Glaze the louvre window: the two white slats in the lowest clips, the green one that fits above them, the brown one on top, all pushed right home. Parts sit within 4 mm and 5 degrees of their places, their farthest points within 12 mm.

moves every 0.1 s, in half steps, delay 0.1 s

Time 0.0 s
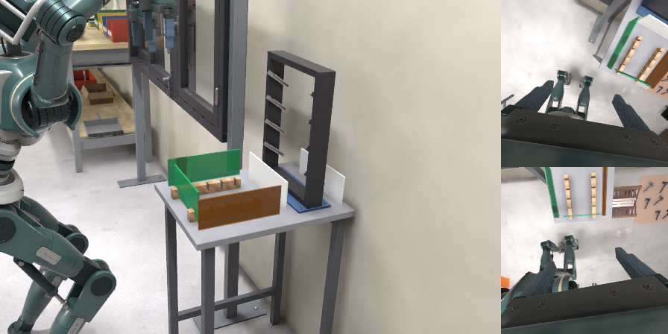C523 R442563595500600501558501418110e397544547 L418584675500600500558500419110e346543693

hold
B500499499
B501497497
B503493494
B505489491
B506485488
B507482485
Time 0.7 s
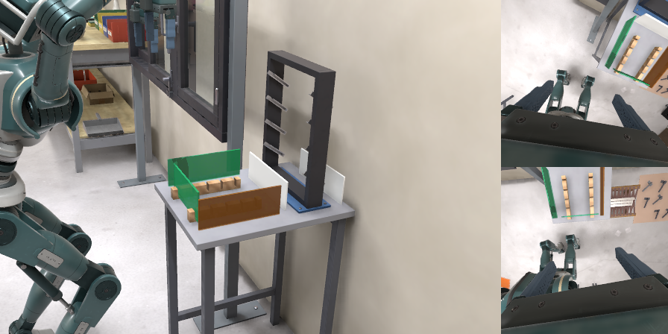C523 R443563592500600501556500417110e398544544 L420584673500600500557500418110e349543692

B509479482
B510477479
B511474477
B512471475
B513468473
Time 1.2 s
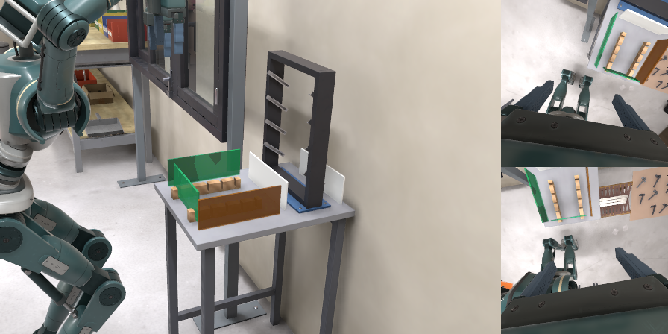C523 R451563578500600501551500414110e403544532 L433584660500600500552500414110e365543683

B514466470
B514464469
B514463468
B515462468
B516461467
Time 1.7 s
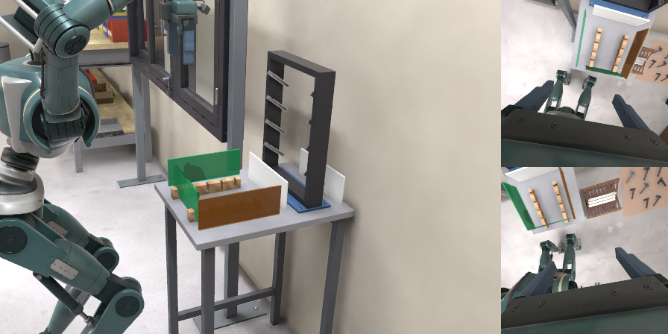C523 R462563551500600501540500408110e409544513 L454584634499600500541500409110e387543667

B516461466
B515461465
B515460466
B516460466
B516461467
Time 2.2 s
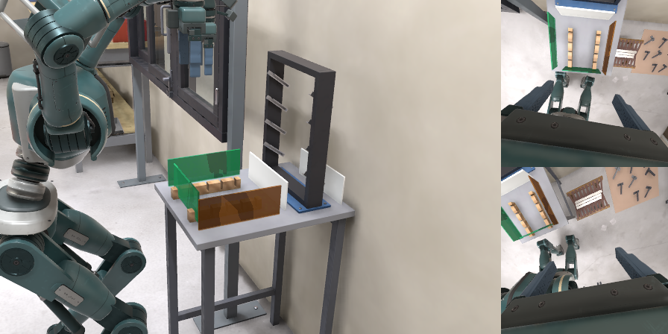C523 R470563521500600501528500404110e413544490 L473584605500600500529500404110e411543646

B515463468
B514465469
B513466470
B513468472
B512470474
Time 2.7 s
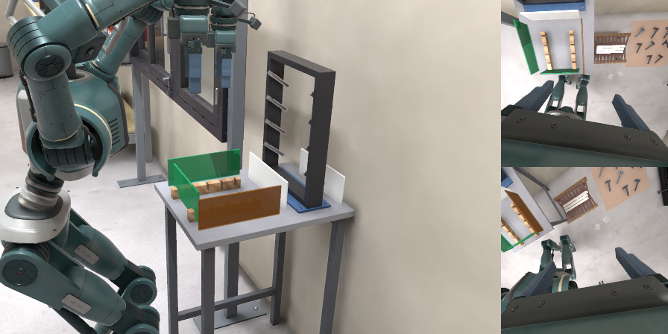C523 R475563493500600501517501401110e414544469 L487584575499600500517500401110e431543623

B511472476
B510475479
B509478481
B508482484
B507485487
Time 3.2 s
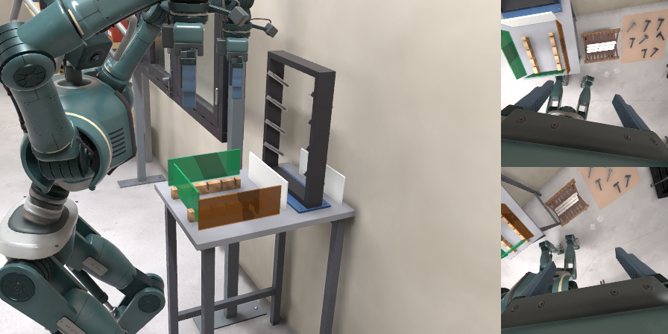C523 R475563471500600501508501400110e413544453 L495584553499600500509500400110e443543605

B505488490
B503492493
B502496496
hold
hold
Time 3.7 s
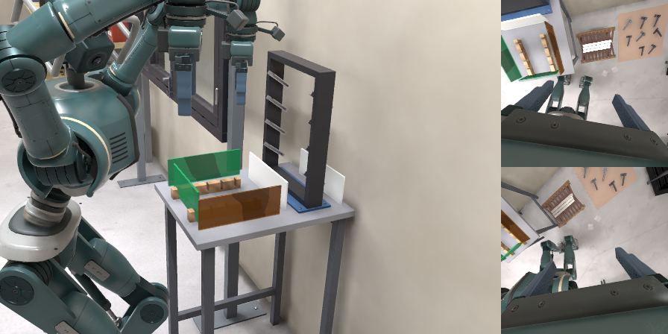C523 R475563463500600501504501400110e412544447 L498584544499600500505500400110e448543598

hold
hold
hold
L505508513498492501460
L507518528496482502460
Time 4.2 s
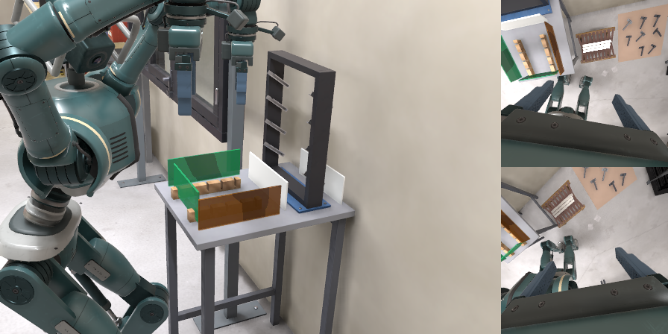C523 R475563463500600501505501400110e412544447 L498584544499600500506500400110e448543598

L511528544495472503460
L514532555495466503460
L514536560496464504460e507504563
L514538560496462504460e508508565
L517538561493462504460e509514567
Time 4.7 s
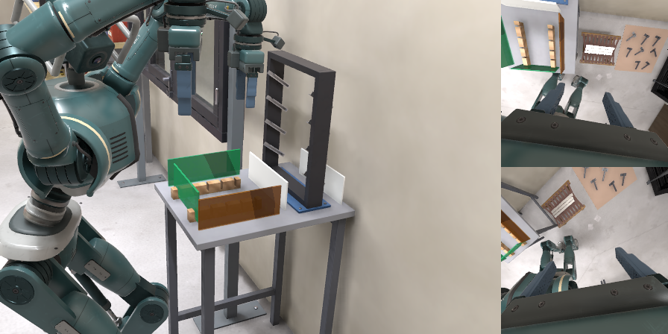C523 R475563463500600501505501400110e412544447 L501593557497600495534496406067e448543611

L516538563493462504500e507518568
L515538562495462503500e509524567
L516538559495462503500e506522562
L517540561494462505500e502522557
L517540561496462504500e503528559
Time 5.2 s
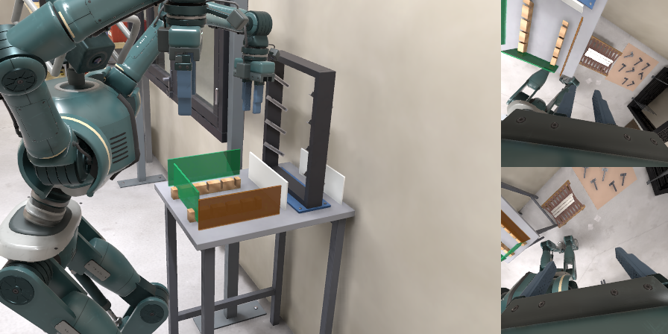C523 R475563463500600501505501400110e412544447 L506603574497599488565493425031e450548629

L516544559495462503500e503532559
L517546561495462503500e501536560
L515548562493462504500e500538558
L515550562493462504500e498542559
L517552561495462503500e498544555
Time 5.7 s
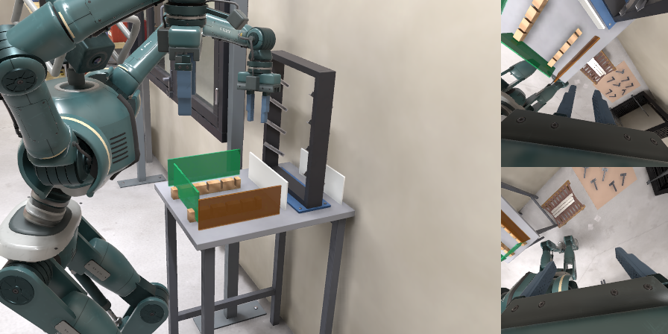C523 R475563463500600501505501400110e412545447 L510616590499598481588492453031e450557645

L517556561496462504500e497548553
L517558561494462505500e497554551
L517560561495462503500e493554548
L518564563495462503500
L517564561495462503500e490548538
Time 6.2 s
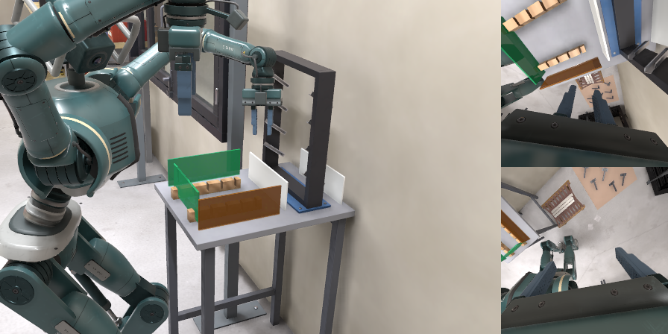C523 R475563463500600501504501400110e412545447 L514631607503597477599494487031e449570659

L518564563493462504500e491550536
L517564561493464504500e490542530
L518566563496462504500e489546528
L518564563496462504500e490548525
L518560558495464503500e489536519
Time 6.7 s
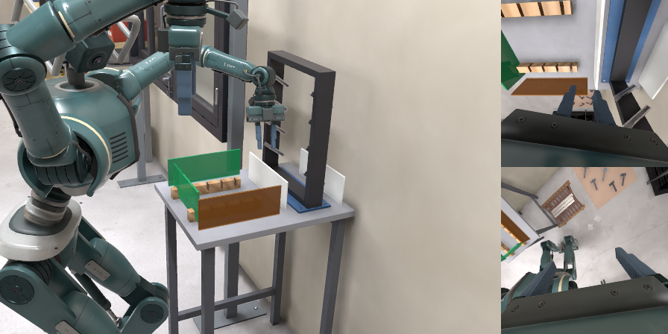C523 R475563463500600501504501400110e412544447 L519649624508596473597498523031e446583668

L516552550495468503500
L511536535496478502500
L505522522498486501500
L503510510
hold
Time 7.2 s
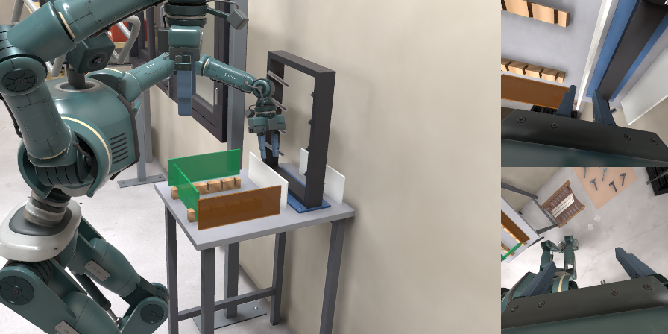C523 R475563463500600501505501400110e412545447 L521660634512595472590501544031e445590672

hold
hold
L500522500
L498544501501500497500e503528505
L498556501
L498554501
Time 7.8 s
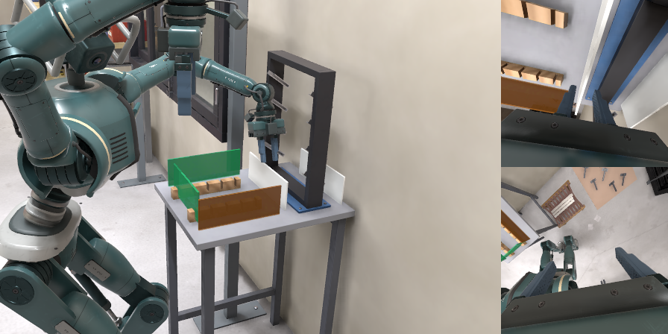C523 R475563463500600501504501400110e412545447 L521664634513595473590500544031e445592672

L500548500
L500542500
L500524500
hold
hold
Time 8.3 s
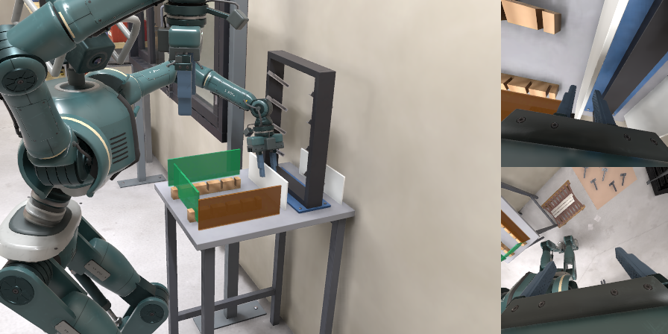C523 R475563463500600500504500400110e412545447 L521676634513595473590500544031e447597672

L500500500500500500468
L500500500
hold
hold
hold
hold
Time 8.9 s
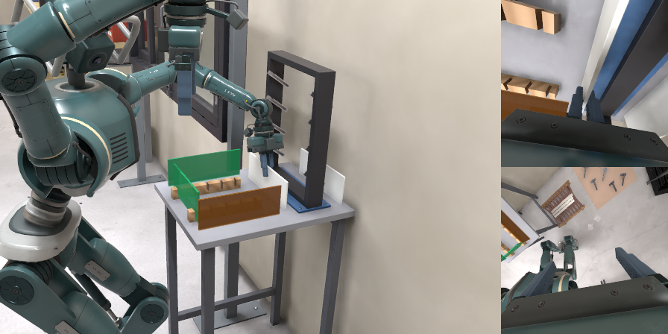C523 R475563463500600501504500400110e412545447 L521676634513595473590500544006e447597672

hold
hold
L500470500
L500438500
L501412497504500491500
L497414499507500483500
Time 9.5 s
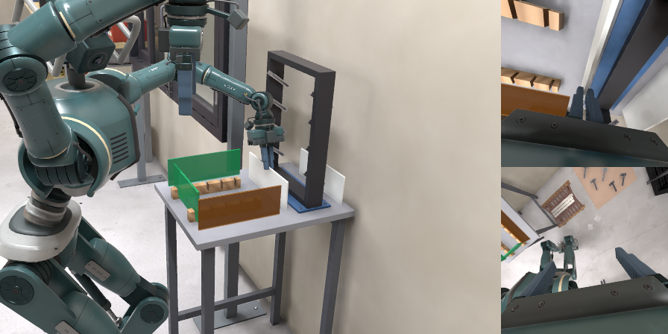C523 R475563463500600500505500400110e412545447 L521667634514595473590499544006e445595672

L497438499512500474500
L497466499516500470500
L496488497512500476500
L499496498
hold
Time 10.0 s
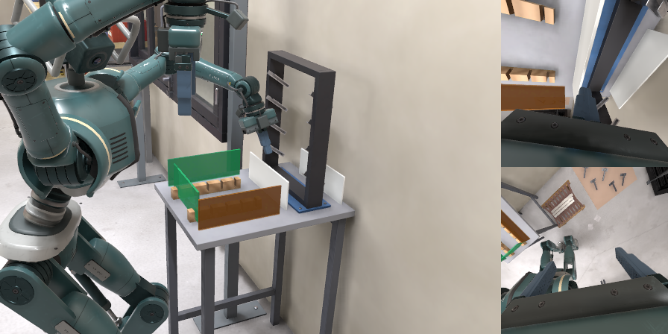C523 R475563463500600501504501400110e412545447 L520656633535592483587475542000e436591677

L500502500500500500532
L500508500496500506500
L503516501492500515500
L506524504488500526500
L506528504486500530500
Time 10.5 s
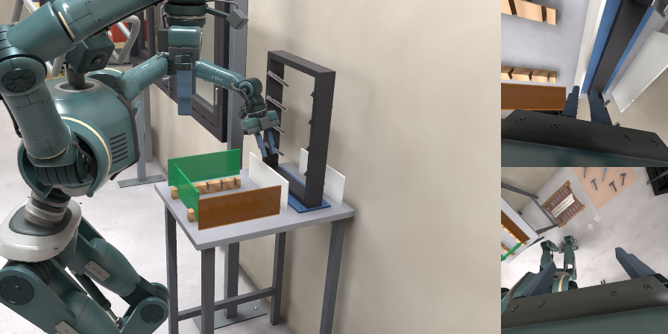C523 R475563463500600500504500400110e412545447 L521658634528594479589483543025e437592676

L505522502488500524500
L503514501493500517500
L501506502496500509500
hold
hold
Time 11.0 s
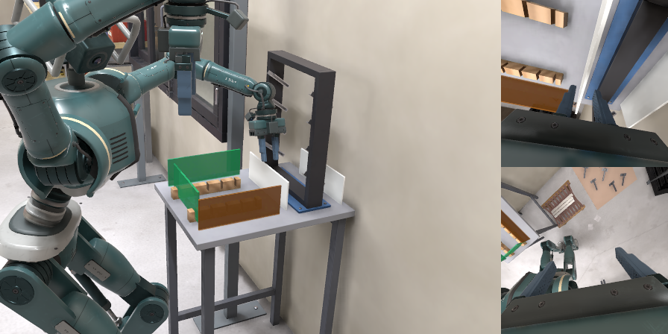C523 R475563463500600501505501400110e412545447 L522662634512595472590502544032e445594672

L500500500
hold
hold
L500518500502500499500
L500538500
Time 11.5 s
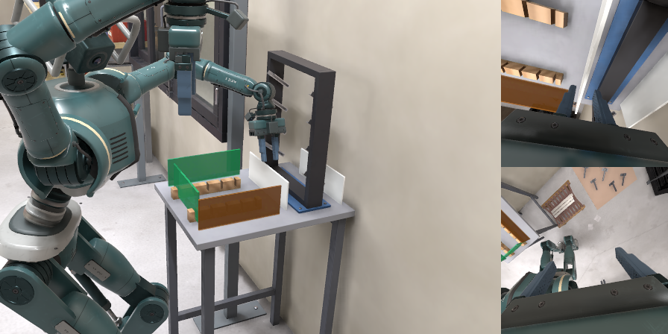C523 R475563463500600501504500400110e412545447 L522662634512595472590502544032e445594672

L497548499
L500546500
L500542500
L500534500
L500520500499498498500
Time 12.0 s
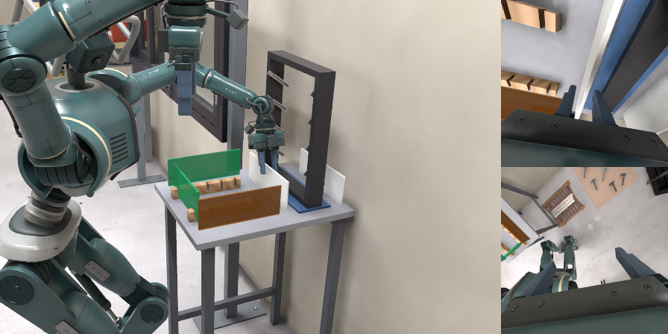C523 R475563463500600501504500400110e412545447 L522674634512595472590501544032e447598672

hold
hold
L500498500502500499468
hold
hold
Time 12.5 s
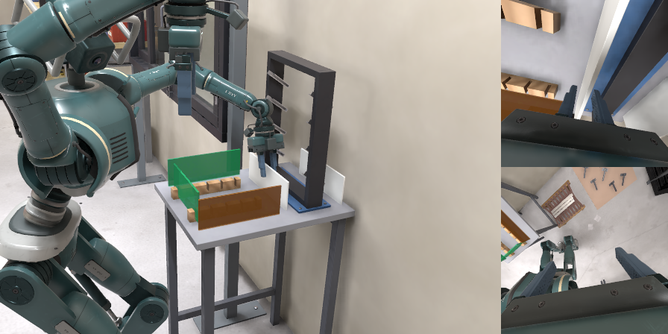C523 R475563463500600501504500400110e412545447 L521676634513595473590500545024e447599672

hold
hold
hold
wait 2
L500470500e496482500
L500438500
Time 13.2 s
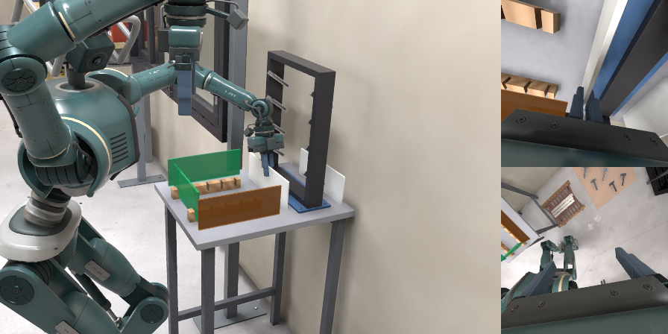C523 R475563463500600501504500400110e412545447 L521676634513595473590500545006e447599672

L503412496503500492500
L499408498507500483500
L497432499513500473500
L496460497515500468500
L494478496516502465500
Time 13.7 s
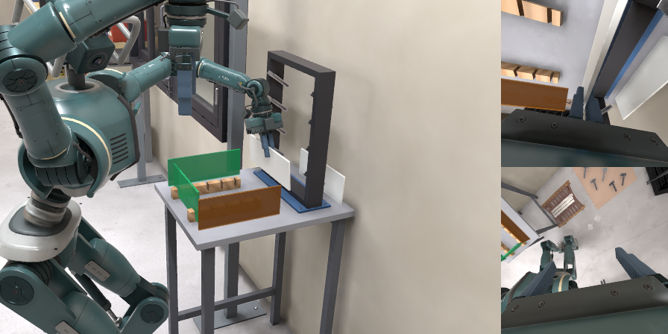C523 R475563463500600500505500400110e412545447 L521658634524595479589488544006e440592675

L494484496516502465500
L494486496516502465500
L496486496516500465500e470518515
L496486496516500465500
L494486496516500465500
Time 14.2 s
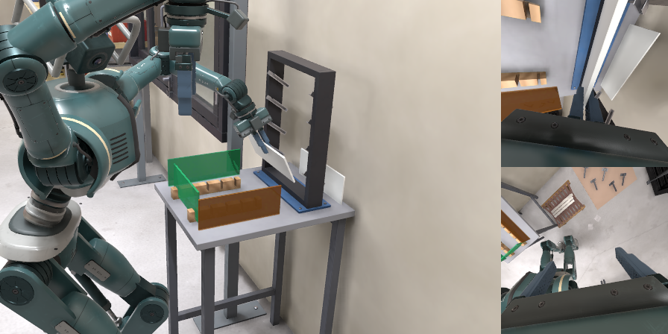C523 R475563463500600500505500400110e412545447 L520654633553584492580454539006e430594680

L492486497518502464500
L494484496518502464500
L494484496517500467500
L494484496515500472500
L496488496510502479500
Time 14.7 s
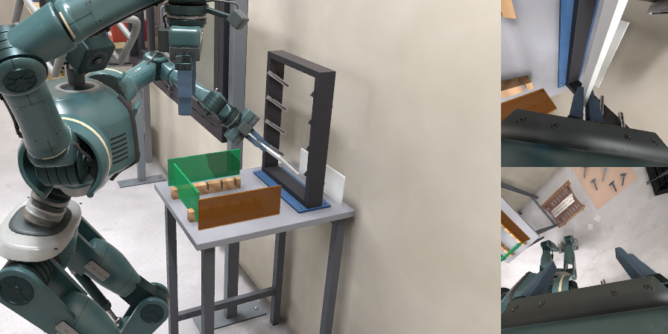C523 R475563463500600500504500400110e412545447 L518651632577564503561426529006e424599682

L499490498506500486500
hold
L499496498
hold
hold
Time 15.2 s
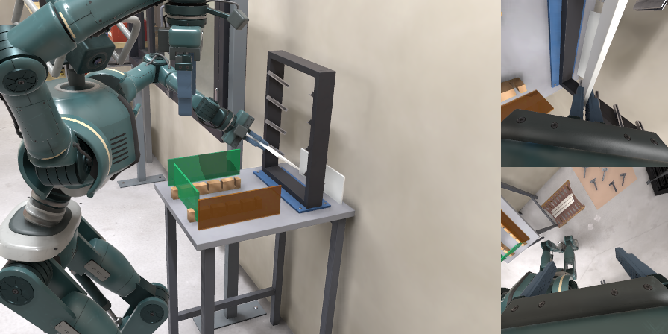C523 R476563463500600500504500400110e412545447 L518650631583556506553419525006e424601683

L508506507501502497500
L518512513503502496500
L520514512
L518512509
L517510507
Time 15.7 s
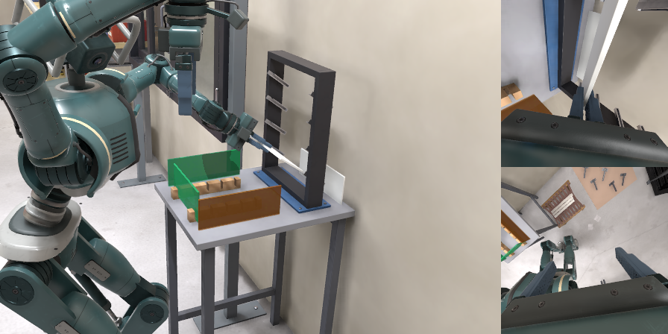C523 R476563463500600500505500400110e412545447 L521653633583555505552418524006e425601682

L518512509
L527518513
L543530523
L555540528
L556544530
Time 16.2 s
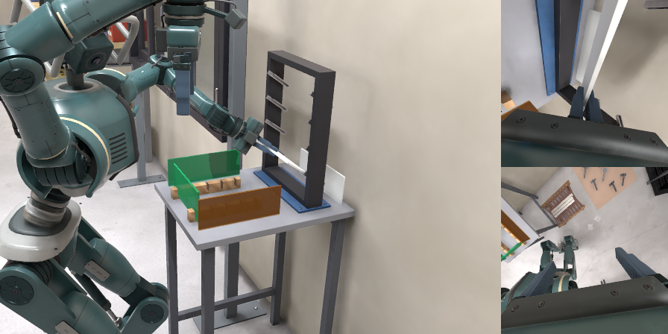C523 R475563463500600501505501400110e412545447 L527657636584555504552418524006e428602681

L552540528
L546534524e529516490
L537526520e521520492
L529522517e515518495
L525518514
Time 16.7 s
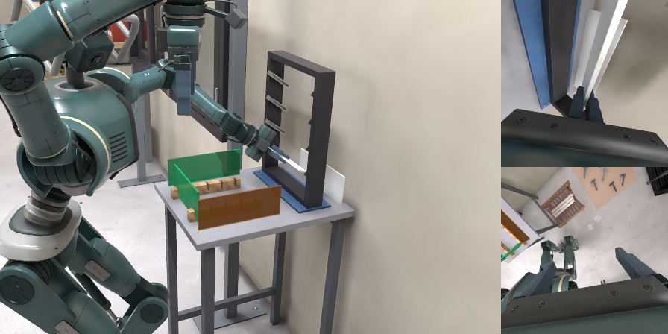C523 R475563463501600501504501400110e412544447 L536664640584555504552418524006e434605679

L522516513
L522516513
L523518515
L523518515
hold
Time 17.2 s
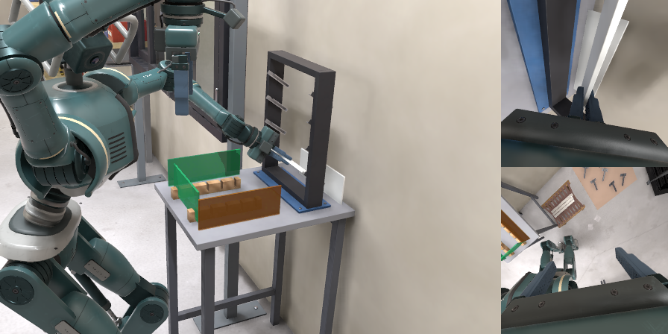C523 R474563463501600501505501400110e412544447 L538666641583555506552418524006e436606678

hold
L514510511
L507504505
L504500503
L501500502502500499512
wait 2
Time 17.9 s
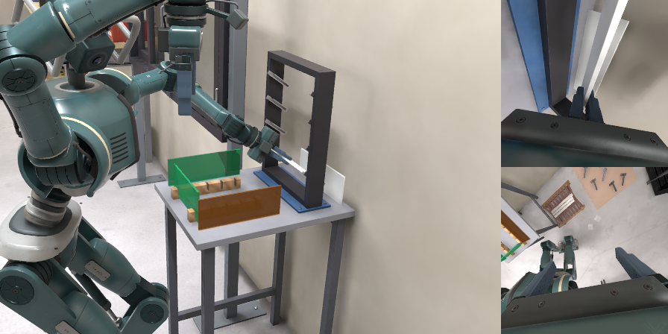C523 R475563463500600501504500400110e412545447 L538666641583555506552418524006e436606679

hold
hold
hold
hold
L477484489500500500510
L461466480498500501529
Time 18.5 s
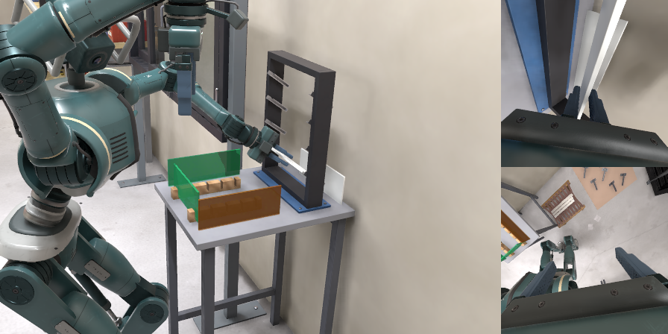C523 R475563463500600500504500400110e412544447 L538665641584555506552418523018e436606679

L466452477495500512500
L485450479491500522500
L510458484488500529500
L531468491485500532500e538456478
L544478498484498535500
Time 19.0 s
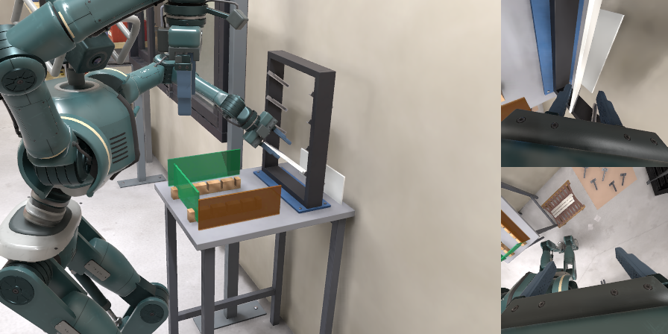C523 R475563463500600500504500400110e412544447 L534654636574568502564429529047e433600679

L549486504484498535500
L558506513486500534500
L569524521485500532500
L571538529487500527500
L568540533488500521500
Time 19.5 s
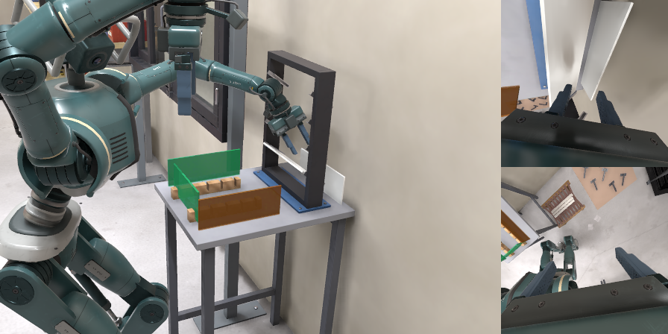C523 R475563463500600500504500400110e412545447 L550654640550586492582457538047e450594669

L556536528491498518500
L542528521494498514500
L525518514497500508500
hold
hold
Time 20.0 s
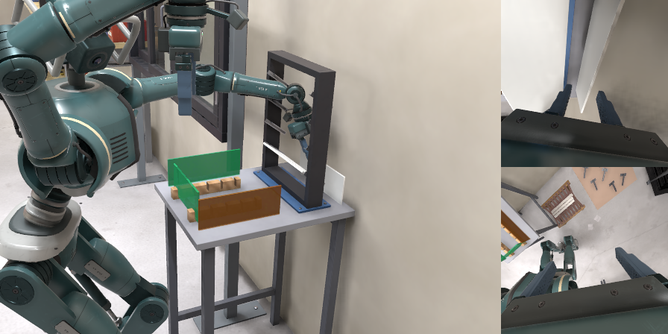C523 R475563463500600500504500400110e412545447 L561662645538592486587470540047e465602654

hold
hold
hold
L505518502498498501500
L511536504
L512544505
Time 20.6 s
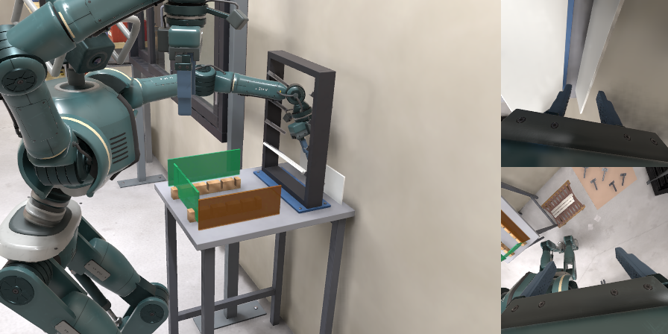C523 R475563463500600501504501400110e412545447 L562663646538591486586470541047e466603654

L512540505
L510536506
L508532503
L505520502
L503508501
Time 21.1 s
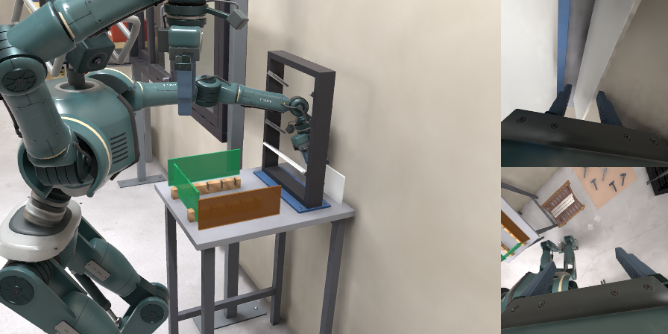C523 R475563463500600501504500400110e412545447 L565673647538591486586471541047e470610648

hold
L500500500500500500460
L500500500500500500460
L500500500500500500460
L500500500500500500466
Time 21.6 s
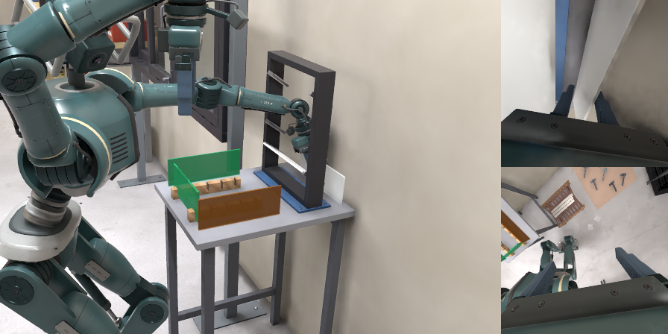C523 R475563463500600501504500400110e412545447 L565674647538591486586471541034e470611647

hold
hold
hold
hold
hold
hold
